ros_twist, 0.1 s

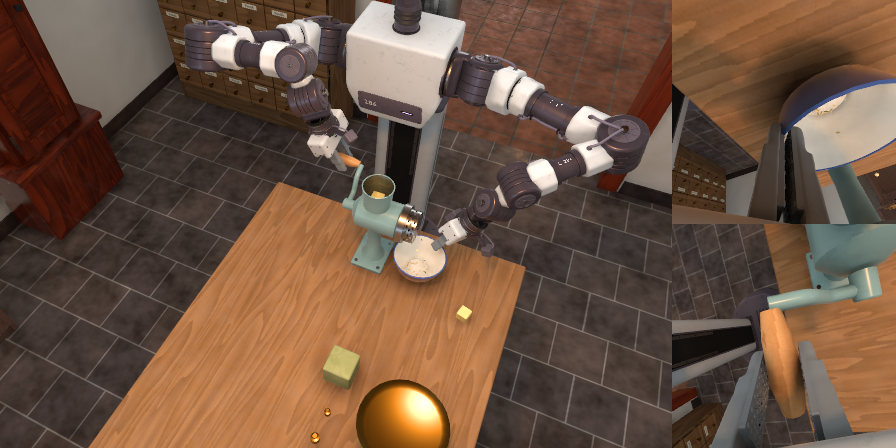R 348 -27 214, -18 33 -93, 98 1 -19, 28. L 376 236 45, 9 -47 -88, 83 -44 33, 3. Camera 1195 344 1149, -56 -26 -79, -42 91 -1

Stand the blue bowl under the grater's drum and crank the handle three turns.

right_twist: {linear: {x: 0.182, y: -0.005, z: 0.122}, angular: {x: 0.00, y: 0.00, z: 0.00}}
right_gripper: {position: 0.000}
left_twist: {linear: {x: 0.000, y: -0.001, z: 0.000}, angular: {x: 0.00, y: 0.00, z: 0.00}}
left_gripper: {position: 0.000}
